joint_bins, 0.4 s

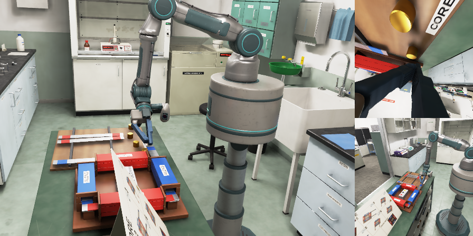R joints -19 66 108 -99 -52 7, 398 327 943, -30 72 -63, -92 -38 0, 0. Torso joints 415. Base. Camera 172 1477 1492, 9 -93 -35, -99 -12 6

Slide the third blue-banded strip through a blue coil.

98 110 139 141 170 146 1 128 128 128 128
